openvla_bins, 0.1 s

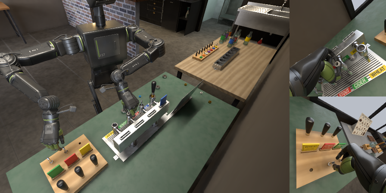R -415 242 719, -2 73 69, 8 69 -72, 9, tips 15 30 125, 15 64 126, 7 44 74, -10 40 66, -21 39 60. L -86 102 812, -1 75 66, -65 -51 57, 10, tips 18 -29 107, 18 -63 108, 6 -45 63, -10 -41 56, -22 -42 51. Base. Camera 1590, 3 -73 -69

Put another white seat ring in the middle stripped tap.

128 133 131 128 128 128 7 128 133 128 128 124 128 128 128 128 128 128 128 128 128 128 129 124 125 128 128 128 46 128 128 128 128 128 128 128 128 130 128 128 130 127 128 130 128 128 128
